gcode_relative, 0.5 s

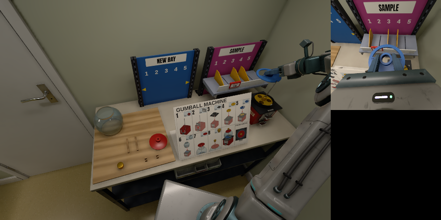R 730 -167 352, 59 47 -66, 63 -78 1, 35. Base. Head 15 49. Camera -1 171 766, 64 18 -75, 27 -96 0

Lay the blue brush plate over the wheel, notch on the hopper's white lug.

G91 G1 X20.0 Y-44.8 Z-2.8 A0.3 B0.6 C0.1 S0.1
